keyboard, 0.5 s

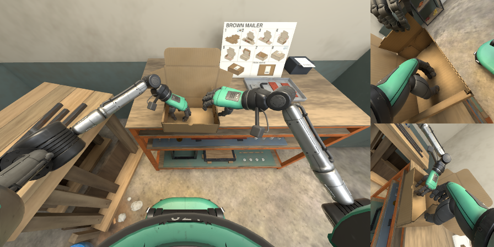R 109 364 330, -17 91 37, -90 -30 33, 46, tips 14 15 124, 21 76 125, 4 76 125, -13 77 121, -27 79 109. L -28 478 381, -1 100 0, -100 -1 5, 27, tips 16 -26 124, 24 -68 124, 6 -67 125, -10 -41 64, -22 -39 59. Base. Head 0 46. Camera 495, 0 81 59, 100 0 0

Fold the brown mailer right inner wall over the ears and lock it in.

R> d85 f10 s21 i1 j13 x6 thumb 1 1 0 L> z3
